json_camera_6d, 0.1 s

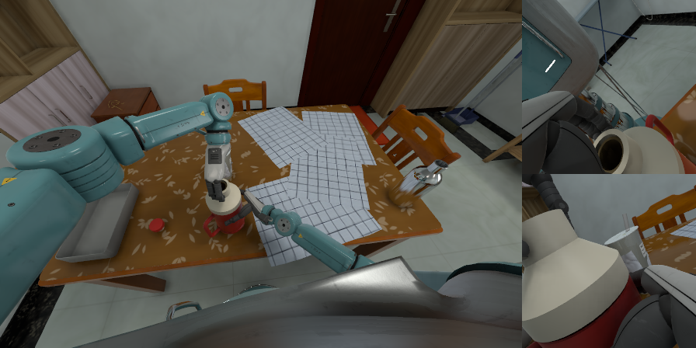R -118 117 615, -94 30 19, -13 -78 61, 96, tips 15 -10 123, 21 109 121, 4 109 125. L -123 40 520, 0 61 79, -4 -79 61, 48, tips 14 -15 124, 22 -78 125, 4 -79 125. Base. Head -13 52. Camera 679, 0 -61 -79
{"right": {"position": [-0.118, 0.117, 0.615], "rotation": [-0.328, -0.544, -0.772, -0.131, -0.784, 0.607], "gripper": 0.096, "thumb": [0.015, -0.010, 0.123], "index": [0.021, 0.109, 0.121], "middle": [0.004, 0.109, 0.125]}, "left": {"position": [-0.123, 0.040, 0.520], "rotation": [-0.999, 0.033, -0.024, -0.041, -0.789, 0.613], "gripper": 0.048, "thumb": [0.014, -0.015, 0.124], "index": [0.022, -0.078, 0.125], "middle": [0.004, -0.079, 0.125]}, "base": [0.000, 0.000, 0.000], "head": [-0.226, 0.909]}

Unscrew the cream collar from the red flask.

{"right": {"position": [-0.118, 0.118, 0.614], "rotation": [-0.331, -0.545, -0.771, -0.129, -0.783, 0.608], "gripper": 0.089, "thumb": [0.015, 0.024, 0.124], "index": [0.020, 0.073, 0.126], "middle": [0.004, 0.079, 0.126]}, "left": {"position": [-0.122, 0.040, 0.520], "rotation": [-0.993, 0.094, -0.072, -0.119, -0.784, 0.610], "gripper": 0.049, "thumb": [0.014, -0.015, 0.124], "index": [0.023, -0.079, 0.125], "middle": [0.004, -0.079, 0.125]}, "base": [0.000, 0.000, 0.000], "head": [-0.225, 0.908]}
